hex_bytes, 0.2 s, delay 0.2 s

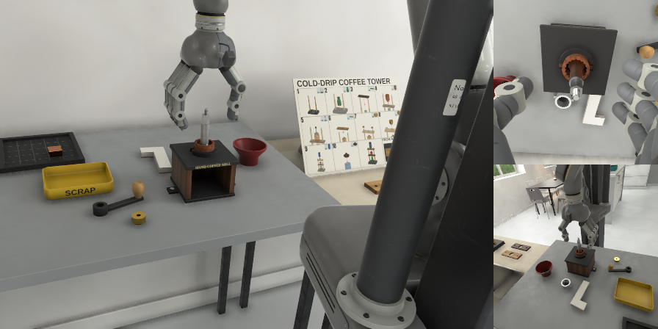R -60 306 890, 1 100 0, -90 1 -44, 102, tips 0 -64 176, 30 61 178, 0 62 178, -30 61 178. Camera 491, 4 43 90, 100 -9 0

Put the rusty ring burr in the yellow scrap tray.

804802822800800800544800800800800800800800800800800800800
